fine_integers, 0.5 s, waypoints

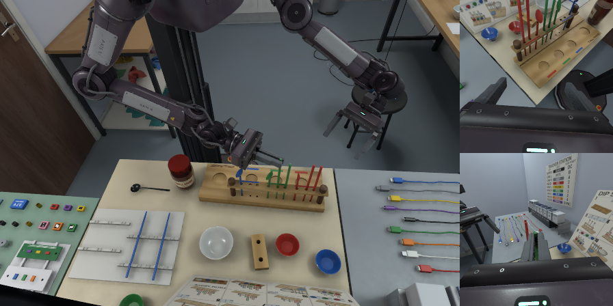R 429 -214 224, 99 10 -8, 10 -99 1, 5. L 542 -8 158, -24 -66 -71, -94 34 0, 110. Base. Camera 623 -640 831, -41 49 -77, 82 57 -9
42867,-21419,22390,-22584,-1263,-20862,520,54160,-808,15760,13997,-19963,5761,11000,0,0,0

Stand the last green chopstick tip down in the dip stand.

42901,-21384,21139,-22589,-1267,-20858,1520,54160,-814,15758,13999,-19963,5757,11000,0,3,0
